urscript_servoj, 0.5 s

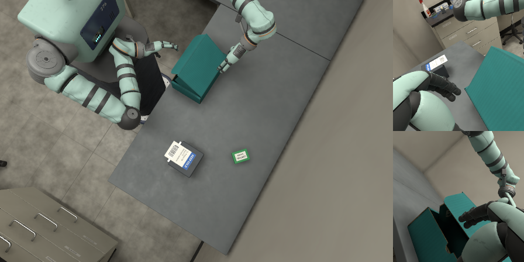R joints 71 18 -99 135 23 -116 131, 287 97 916, 42 34 -84, 66 53 54, 81, tips 13 -10 103, 18 89 104, 3 90 105. L joints 81 44 -57 58 156 -111 -17, 538 142 1003, -34 1 -94, 2 100 0, 70, tips 12 2 105, 18 -80 106, 4 -80 106. Torso joints 248. Base. Camera 655 -284 1888, -8 14 -99, 87 49 0
servoj([1.2408, 0.3186, -1.7255, 2.3489, 0.3958, -2.0261, 2.2901]) # right
rq_move(0) # right
set_thumb([0.013, -0.010, 0.103]) # right
set_index([0.018, 0.089, 0.104]) # right
set_middle([0.003, 0.090, 0.105]) # right
servoj([1.4056, 0.7615, -0.9950, 1.0192, 2.7300, -1.9457, -0.2891]) # left
rq_move(34) # left
set_thumb([0.012, 0.002, 0.105]) # left
set_index([0.018, -0.080, 0.106]) # left
set_middle([0.004, -0.080, 0.106]) # left
set_torso([0.248])
set_base([0.000, 0.000, 0.0000])

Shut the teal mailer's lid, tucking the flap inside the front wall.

servoj([1.3267, 0.3368, -1.7876, 2.1321, 0.4500, -1.6639, 2.2466]) # right
set_thumb([0.013, -0.011, 0.103]) # right
set_middle([0.003, 0.089, 0.105]) # right
servoj([1.4050, 0.7638, -0.9949, 1.0235, 2.7301, -1.9416, -0.2834]) # left
set_index([0.018, -0.081, 0.106]) # left
